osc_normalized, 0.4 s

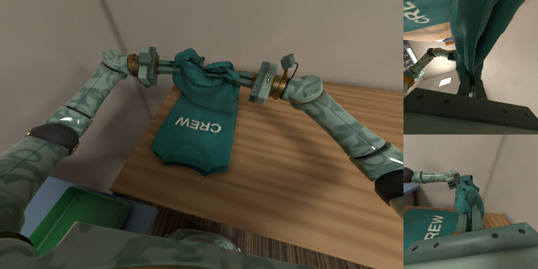R 607 -25 197, 30 95 -3, 85 -26 45, 7. L 626 158 201, 12 -99 -3, 89 9 45, 8. Base. Head 9 54. Camera 189 11 448, 58 9 -81, 15 -99 0

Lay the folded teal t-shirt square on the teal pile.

[-0.151, 0.010, -0.122, -0.056, -0.090, 0.086, 0.91, -0.158, 0.016, -0.129, 0.023, -0.111, -0.086, 0.90, 0.000, 0.000, 0.000, 0.000, 0.000]
